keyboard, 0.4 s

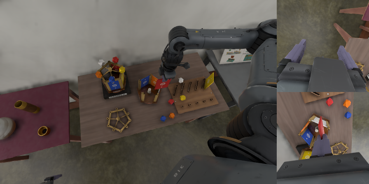R 156 630 360, 1 100 1, 21 0 -98, 3. L -414 761 -203, -1 100 0, -15 0 99, 94. Base. Camera 956, 0 92 40, 100 0 0

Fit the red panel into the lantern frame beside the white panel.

R> a61 f6 s24 e13 x3
